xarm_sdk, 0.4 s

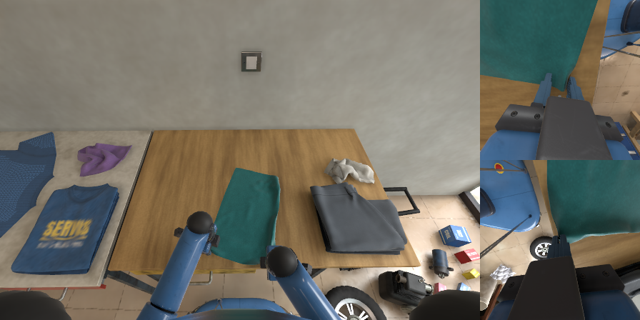R 287 -109 842, 20 0 -98, 98 -1 20, 3. L 352 116 813, 1 -1 -100, -96 27 -1, 33. Base. Head 0 52. Camera 105 0 1652, 62 0 -78, 0 -100 0
right.set_servo_cartesian([286.9, -108.9, 842.3, 168.2, 0.1, 89.6])
right.set_gripper_position(27)
left.set_servo_cartesian([352.2, 115.6, 813.3, -179.5, -0.2, -105.4])
left.set_gripper_position(296)
base.move(0.0, 0.0, 0.0)
head.move(-0.1, 51.7)

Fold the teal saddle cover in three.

right.set_servo_cartesian([287.1, -108.8, 842.3, 168.2, 0.1, 89.6])
right.set_gripper_position(57)
left.set_servo_cartesian([350.8, 116.0, 811.1, -180.1, -0.4, -105.4])
left.set_gripper_position(233)
base.move(-0.1, 0.0, 0.0)
head.move(-0.2, 51.7)
